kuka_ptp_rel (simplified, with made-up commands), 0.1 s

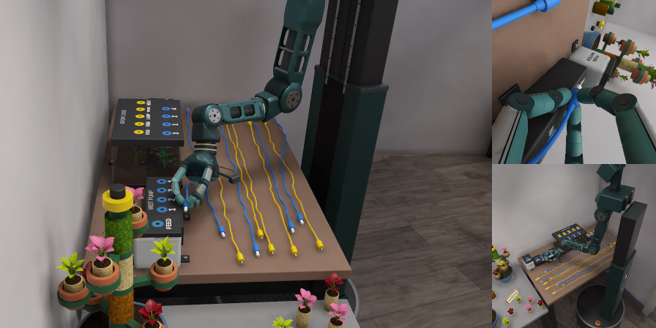R joints -10 2 91 25 -76 -33, 501 203 847, 62 69 -37, 41 12 91, 8, tips 0 -13 151, 11 6 151, -10 6 150. Torso joints 722. Base. Camera 954 1228 1529, -46 -77 -45, -88 47 8

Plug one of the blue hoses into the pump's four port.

PTP_REL {A1 -0.12, A2 0.10, A3 1.28, A4 0.46, A5 -2.14, A6 4.10}
GRIP(5.2)
SET_thumb({thumb_x 0.0, thumb_y -2.5, thumb_z 1.7})
SET_index({index_x 2.4, index_y 1.6, index_z 2.7})
SET_middle({middle_x -3.2, middle_y 1.6, middle_z 3.3})
